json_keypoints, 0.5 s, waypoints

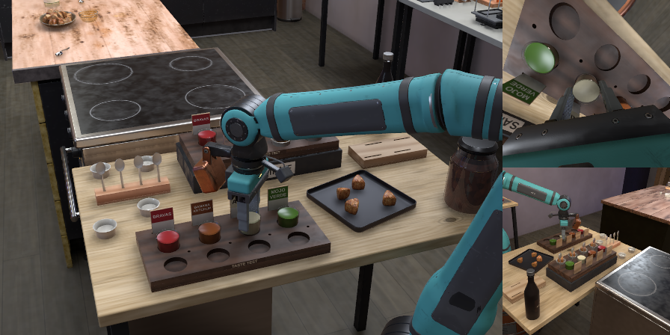R 356 218 867, 0 0 -100, -69 72 0, 47. Camera -599 651 1587, 79 -36 -50, -42 -91 0
{"arm": {"points": [356.2, 218.1, 987.3, 379.7, 193.5, 867.4, 332.9, 241.9, 867.2]}}

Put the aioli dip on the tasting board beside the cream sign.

{"arm": {"points": [356.5, 217.3, 979.6, 383.2, 188.9, 859.6, 329.6, 246.0, 859.7]}}
